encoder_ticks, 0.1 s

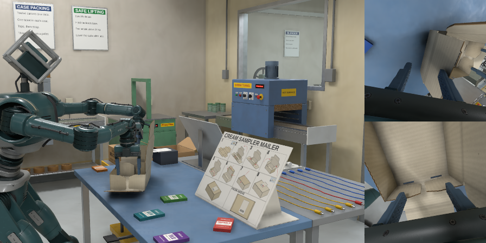R joints 79 24 -84 92 79 -92 -17, 473 -66 885, 2 0 -100, 99 -10 2, 81. L joints 86 56 -89 85 116 -76 19, 500 240 929, -5 -49 -87, -9 -86 50, 55. Torso joints 364. Base. Camera 573 -1798 1327, 8 99 -13, 100 -8 -1
2943,2316,1098,3092,2942,1002,1855,81,3023,2680,1032,3016,3366,1186,2269,55,364,0,0,2048

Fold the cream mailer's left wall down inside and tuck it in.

2938,2314,1092,3077,2948,1007,1845,81,3046,2652,1001,3044,3369,1219,2314,60,363,0,0,2048
